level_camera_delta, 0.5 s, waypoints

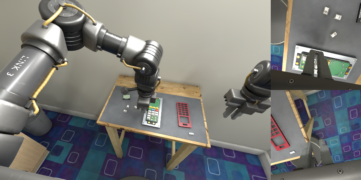R 379 431 259, 0 100 0, 96 0 -29, 18. L 40 487 326, -1 100 0, 21 0 98, 8. Base. Camera 541, 0 73 68, 100 0 0

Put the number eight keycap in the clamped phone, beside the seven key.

R499500500500501500500 L541508478500501499498 B501500500
